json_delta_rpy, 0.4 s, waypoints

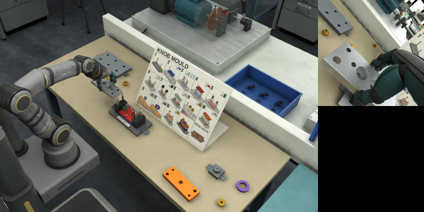R 369 70 151, 0 1 -100, 100 3 0, 50, tips 13 8 105, 18 70 105, 3 71 105. Base. Camera -245 -883 1151, 49 50 -71, 71 -70 0

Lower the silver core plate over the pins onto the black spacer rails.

{"arm": {"position": {"x": 22.9, "y": -102.8, "z": 15.0}, "rotation": {"roll": -0.5, "pitch": -0.3, "yaw": -1.8}, "grip": 0.44, "thumb": {"thumb_x": 2.5, "thumb_y": 35.0, "thumb_z": -9.1}, "index": {"index_x": -0.5, "index_y": -23.5, "index_z": -4.9}, "middle": {"middle_x": 0.2, "middle_y": -13.4, "middle_z": -3.0}}, "base": {"forward": 0.0, "left": -0.1, "turn_left": 0.0}}
